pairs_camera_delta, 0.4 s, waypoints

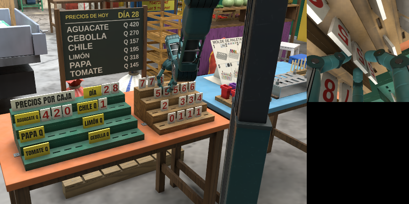R 66 -69 1590, -25 94 26, -46 12 -88, 28, tips 0 -22 152, 19 11 152, -20 11 152. Base. Camera 709, 2 -92 -39

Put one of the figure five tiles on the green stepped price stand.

position x=+0 y=+3 z=+2 rotation rx=+0.1 ry=+0.1 rz=+0.0 grip=-9 thumb thumb_x=+0 thumb_y=+5 thumb_z=+0 index index_x=-4 index_y=-2 index_z=+0 middle middle_x=+4 middle_y=-2 middle_z=+0 | base forward=+0 left=+0 turn_left=+0.0
